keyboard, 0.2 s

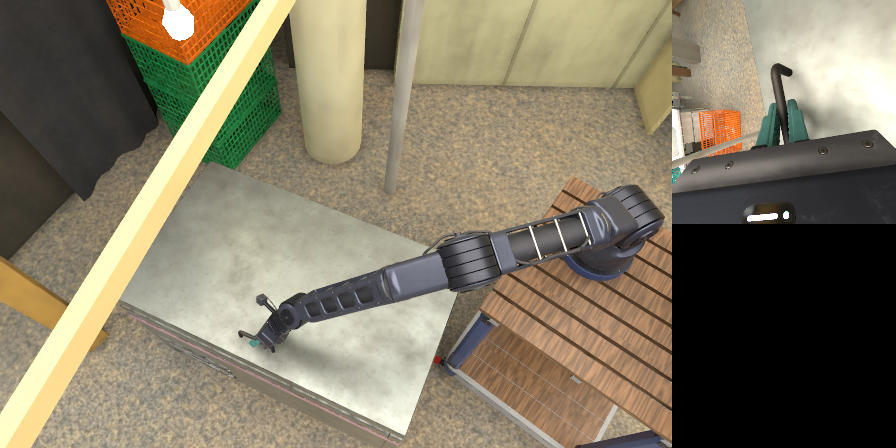R -268 1530 408, -62 77 -15, 37 46 81, 12. Camera 2269, -2 89 46, 100 2 0

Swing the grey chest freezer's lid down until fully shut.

> f15 s2 i1 x12
